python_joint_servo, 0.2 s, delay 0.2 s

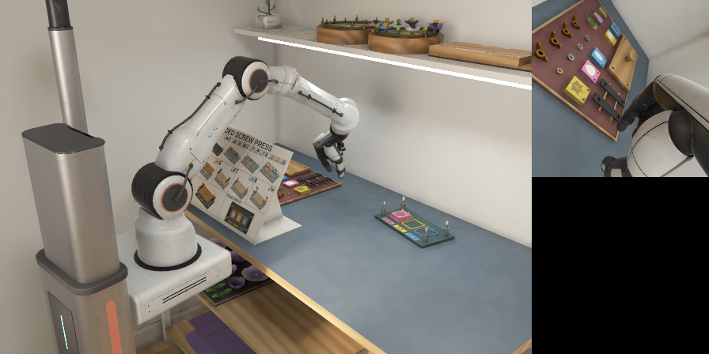R joints 6 42 77 36 53 -132, 806 36 104, 34 -10 -94, 29 96 0, 27, tips 21 32 177, 21 101 179, 9 61 105, -14 57 94, -31 55 85. Torso joints 516. Base. Camera -599 -997 799, 66 64 -38, 70 -72 -1
arm.servo_j([0.112, 0.732, 1.349, 0.621, 0.925, -2.303])
arm.gripper.move(0.027)
arm.move_thumb(0.021, 0.032, 0.177)
arm.move_index(0.021, 0.101, 0.179)
arm.move_middle(0.009, 0.061, 0.105)
arm.move_ring(-0.014, 0.057, 0.094)
arm.move_little(-0.031, 0.055, 0.085)
torso.move(0.516)
base.move(0.000, 0.000, 0.000)

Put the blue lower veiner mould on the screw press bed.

arm.servo_j([-0.040, 0.726, 1.366, 0.663, 0.814, -2.207])
arm.gripper.move(0.028)
arm.move_index(0.021, 0.101, 0.178)
arm.move_middle(0.009, 0.062, 0.105)
arm.move_ring(-0.014, 0.057, 0.093)
arm.move_little(-0.030, 0.055, 0.085)
